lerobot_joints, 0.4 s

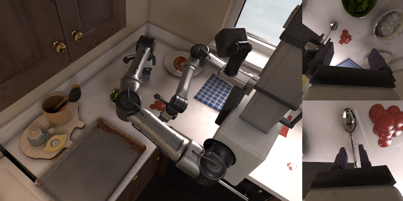R joints 87 16 -104 126 -124 84 102, 385 12 968, 38 9 -92, 22 -98 0, 32. L joints 98 8 -83 75 96 -100 112, 560 -32 1165, 0 0 -100, 69 -72 0, 94. Torso joints 444. Base. Camera 40 642 1996, 35 -51 -78, -77 -64 7
{"right_j1.pos": 86.5, "right_j2.pos": 16.4, "right_j3.pos": -104.2, "right_j4.pos": 126.1, "right_j5.pos": -124.3, "right_j6.pos": 83.6, "right_j7.pos": 101.6, "right_grip.pos": 34, "left_j1.pos": 98.1, "left_j2.pos": 7.6, "left_j3.pos": -82.8, "left_j4.pos": 74.6, "left_j5.pos": 95.7, "left_j6.pos": -99.9, "left_j7.pos": 111.7, "left_grip.pos": 100, "t1.pos": 443.9, "forward.pos": 0.0, "left.pos": 0.0, "turn_left.pos": 0.0}

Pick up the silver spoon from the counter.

{"right_j1.pos": 85.7, "right_j2.pos": 16.2, "right_j3.pos": -104.7, "right_j4.pos": 125.7, "right_j5.pos": -125.3, "right_j6.pos": 83.8, "right_j7.pos": 102.3, "right_grip.pos": 34, "left_j1.pos": 98.1, "left_j2.pos": 7.6, "left_j3.pos": -82.8, "left_j4.pos": 74.6, "left_j5.pos": 95.8, "left_j6.pos": -99.9, "left_j7.pos": 111.7, "left_grip.pos": 100, "t1.pos": 443.8, "forward.pos": 0.0, "left.pos": -0.1, "turn_left.pos": 0.0}
